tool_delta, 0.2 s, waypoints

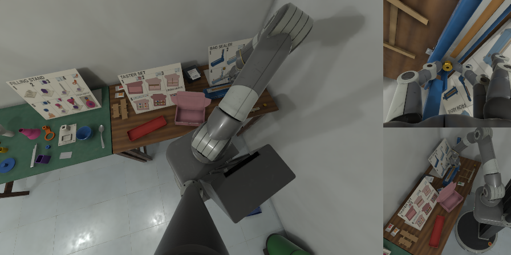R 340 809 691, 14 98 14, -70 0 71, 24, tips 0 -24 175, 30 104 172, 0 24 178, -30 97 176. Camera 913, 0 93 36, 100 0 0

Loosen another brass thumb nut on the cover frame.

R498501500511499548503t500498500i500501500m500501500r500500500
